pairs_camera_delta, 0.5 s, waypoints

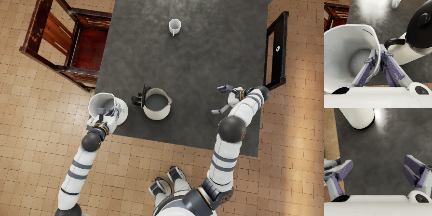R 280 -36 995, -57 9 81, 38 -85 36, 120. L -212 2 902, 21 -54 81, 98 14 -17, 9. Camera 1878, 0 -18 -98

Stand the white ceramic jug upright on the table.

R: position x=+0 y=+0 z=+0 rotation rx=-0.1 ry=-0.1 rz=+0.0 | L: position x=-9 y=-74 z=+56 rotation rx=+0.6 ry=-4.5 rz=+0.7 grip=-9
